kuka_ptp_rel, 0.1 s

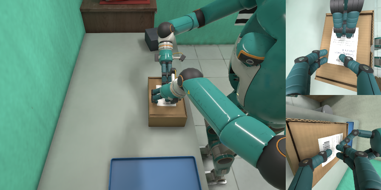R joints 40 37 -36 106 83 -64 -41, 408 7 892, 2 79 -61, 0 61 79, 9, tips 0 -12 144, 12 14 146, -12 14 147. L joints 75 61 -79 119 69 -49 80, 428 80 892, 25 -43 -87, -97 -7 -24, 29, tips 0 23 145, 12 -23 146, -12 -22 146. Torso joints 486. Base. Camera 514 585 1500, -1 -65 -76, -100 2 0

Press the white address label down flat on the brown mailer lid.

R: PTP_REL {A1 -0.14, A2 0.22, A3 0.15, A4 0.05, A5 0.23, A6 -0.03, A7 -0.21}
R: GRIP(20.0)
R: SET_thumb({thumb_x 0.0, thumb_y -0.9, thumb_z 0.2})
L: PTP_REL {A1 0.03, A2 -0.07, A3 0.00, A4 -0.02, A5 -0.03, A6 -0.06, A7 0.06}
L: GRIP(37.7)
